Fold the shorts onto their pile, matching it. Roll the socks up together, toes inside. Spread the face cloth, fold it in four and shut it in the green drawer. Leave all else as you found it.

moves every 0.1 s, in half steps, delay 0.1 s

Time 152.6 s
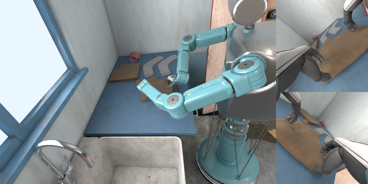C538 R531683487495598522479478595051t515514624i521580625m504580625e567616513 L486682480497597522511522403049t515485625i521421625m504420626e523630384

R500506500 L500506500
R503512501e503518503 L502512499
R504516501497502499500e506526506 L502518499499500498500
R503518503e507524508 L502520499
R503520501498500501500e506520505 L500518500498500501500
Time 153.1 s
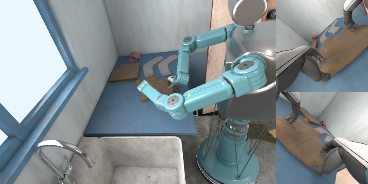C538 R531685487496598521479479595051t515514624i521580625m504580625e568619514 L487685480498598522511522403049t515485625i521421625m504420626e523631385

R502522499e507522502 L500520500
R500520500e506522500 L500522500
R500520500e506520500 L500522500
R500518500e506518498 L500518500
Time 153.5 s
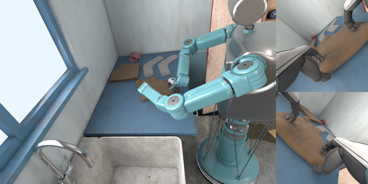C538 R532689487496598520479480596051t515514624i521580625m504580625e569624514 L487689480498598521511521403049t515485625i521421625m504420626e524633386

R500514500e506516500 L500514500
R500508500
hold
hold
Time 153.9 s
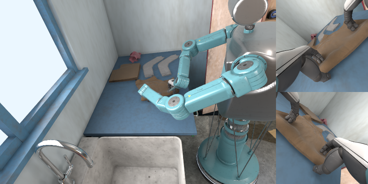C538 R532691487495598520479479596051t515514624i521580625m504580625e570627514 L487691480497598521511521403049t514485625i521421625m504420626e525634387

Rt500499500
Lt501501499
Rt500498500 Lm499500499
hold
Lt501501500
hold
Lt501501501
hold
Rt500503500i500496500m500496500 Lt501497501i500504500m501503501
R499506504497500499500t500505500i500495500m500495500 L501506502497500499500t501495500i500505500m501504501
R498506507i500495500e504508507 L499506504i500505500
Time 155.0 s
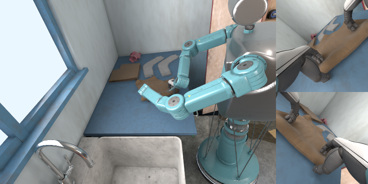C538 R532691487495598520479480596051t515514624i521580625m504579625e570627514 L487691480497598521511521403049t515485624i521421625m504421625e524634387

R499506509502500499500i500495500m500495500 L500506506502500499500t500495500i500505500m500505500
R498504507506500500500t500504500i500495500m500495500 L500504506504500501500t500496500i500505500m500506500
R498504507506500500500i500495500m500495500 L499504504506500500500t500496500i500505500
R499506509507500502500t500504500i500495500m500495500e496492493 L499506504506500500500t500496500i500505500m500505500
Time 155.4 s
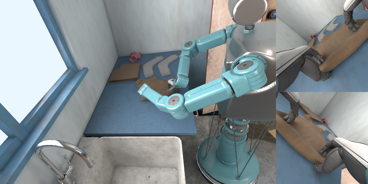C538 R531692488495598520479480596041t515517624i521573625m504573625e570628515 L487692481497598521511522403038t515480624i521428625m504426625e525635388

R499506509509500501500t500504500i500495500m500495500e494488489 L500506506507500502500t500496500i500505500m500506500
R499506509511500501500i500495500m500495500e494492487 L500506506509500501500t500496500i500505500m500506500
R499506509511500501500t500504500i500495500m500495500e493494485 L500506506511500501500t500496500i500505500m500506500
R499506509513500502500t500504500i500495500m500495500e494492481 L500506506513500500500t500496500i500505500m500506499
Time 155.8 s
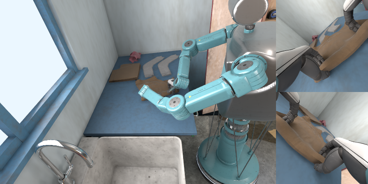C538 R531691489494597525479475594032t515521624i521568625m504568625e569626513 L486692482497596527510527404029t515477624i521434626m504432626e526637388

R499508509516500503500i500495500m500495500e493492477 L500506506513500500500t500496500i500506500m500506499
R501508508518500503500t500504501i500494500m500495500e492490473 L500506506515500501500t500496500i500506500m500506500
R499508509520500502500i500494500m500494500e492490467 L500506506520500502500t500496500i500506500m500505500
R499508511522500503500t500503501i500494500m500494500e493490458 L498506507521500502500t500496500i500507500m500505500
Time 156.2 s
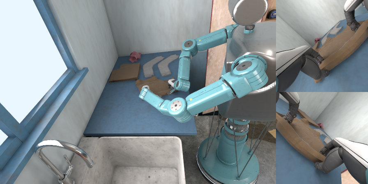C538 R531691491492594534480465591022t515525624i521562626m504563626e568623509 L486691483496593536510536407019t515473624i521439626m504439625e527640387

R499508511527502504500t500504500i500494499m500494499e494492447 L500506506524500503500t500496500i500507499m500506499
R499508509527502504500t500504500i500494499m500494499e496496447 L500506506524500503500t500495500i500508499m500506499
R498506507516500503500t500504500i500494499m500494499e498500467 L499506503515500501500t500495500i500508499m500506500
Ri500495500m500495500 L499506503t499500500m500505500
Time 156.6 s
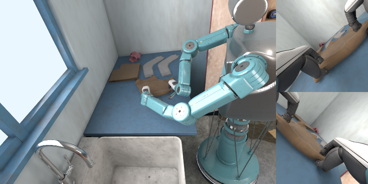C538 R531691493489586549481449584010t515532624i521556625m504557625e566621499 L486691485494586551510551414010t515470624i521445626m504444625e532648386

Rt500499501i500495500m500494500 Li500503499m500506500
Rt500499500i500494499m500494499 Lm500507499
Ri500493498m500493499 Lt500488497i499510496m500505497
Rt501512497i499490497m500494497 Lt502474491i497519492m501508494
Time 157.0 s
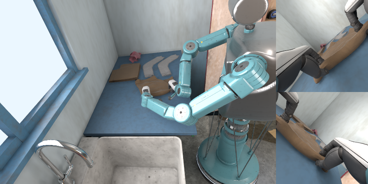C538 R530691493488585551482447583007t515531625i522553626m504553627e566621498 L486691485494585553509553416008t516470625i522447626m504448627e533649387

Rt502527491i497482492m501490494 Lt504461482i496527486m501512491
Rt505539482i496474486m501486491 Lt505460480i495527485m501513492
Rt505541480i496473485m501485491 Li494526486
hold
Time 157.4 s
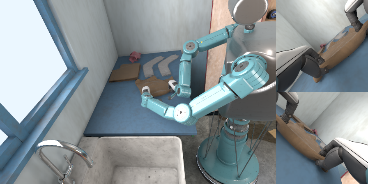C538 R530691493488585551482447583003t516532624i523550626m505551626e566621498 L486691485494585553509553416003t516467624i523450626m504449625e533649387

Ri496473485 Lt505461481i496528485m503514493
Rt505540480 Li496529484
R501502502i497472485m502485492 L498504501t505460480
R499494504t505541480 L497496503498498501500m503515492
R499486509500498500500 L495488506
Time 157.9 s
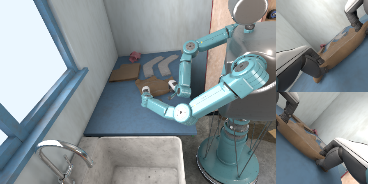C538 R530691493488585551482447583003t515533624i521551626m503551626e566621498 L486691485494585553509553416003t516467624i521450626m502450626e533649387

R497480511t505542479i496471484m503485491 L496482508498498501500
R495478512497498499500 L497478509497498499500
R495476512 L497472509497496499500t504459480
R496472514498498501500 L495472510
